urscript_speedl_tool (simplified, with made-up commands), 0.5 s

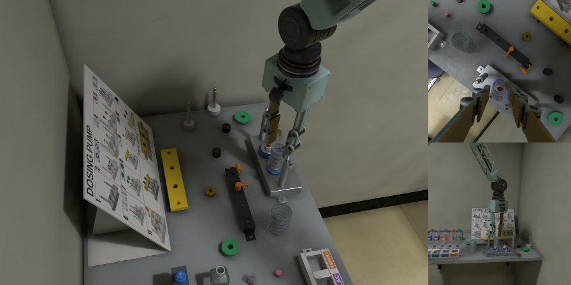R 196 744 707, 0 100 0, -67 0 74, 47. Base. Camera 885, 3 73 68, 100 -4 0

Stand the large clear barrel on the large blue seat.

speedl(in_tool([0.075, -0.079, -0.108, 0.00, 0.00, 0.00]), a=5)
rq_move(168)
set_base([0.000, 0.000, 0.000])
